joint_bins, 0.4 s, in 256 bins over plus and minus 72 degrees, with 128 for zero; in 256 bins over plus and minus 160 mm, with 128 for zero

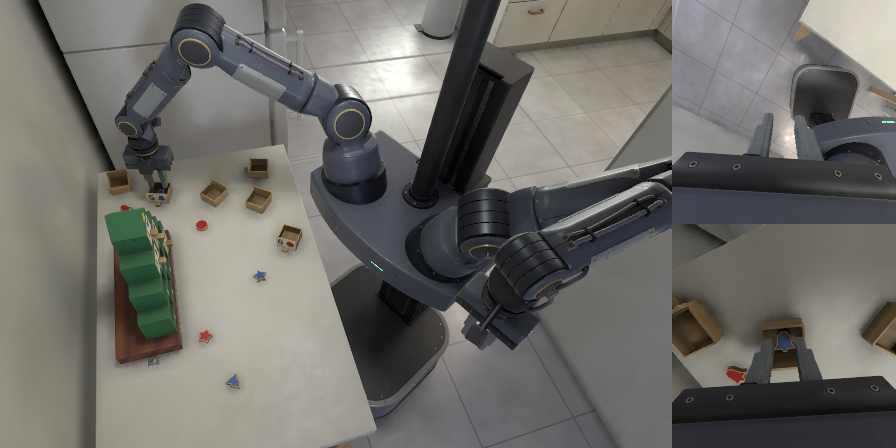R joints 29 47 -27 82 9 40 80, 403 -548 49, 0 1 -100, -74 67 0, 26. L joints -47 -31 -42 130 -41 80 18, 236 322 295, 0 0 -100, 0 -100 0, 25. Torso joints 587. Base. Camera 661 361 1012, -45 -41 -80, -73 68 7

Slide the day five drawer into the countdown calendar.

126 127 127 128 127 129 130 158 128 128 128 128 128 128 128 58 128 128 128 128
